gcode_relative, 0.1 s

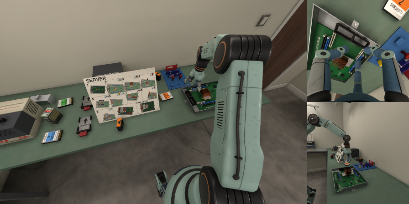R 537 -246 110, 0 0 -100, 100 0 0, 39, tips 0 -33 146, 22 13 145, -22 12 145. Base. Camera 43 190 695, 59 -17 -79, -27 -96 0

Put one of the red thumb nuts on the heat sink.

G91 G1 X0.0 Y0.0 Z0.0 A0.0 B0.0 C0.0 S22.8
M100 (thumb) 0.0 7.8 -1.9
M100 (index) -10.1 -5.9 -3.4
M100 (middle) 10.6 -6.1 -3.4
M100 (base) 3.6 1.6 0.0
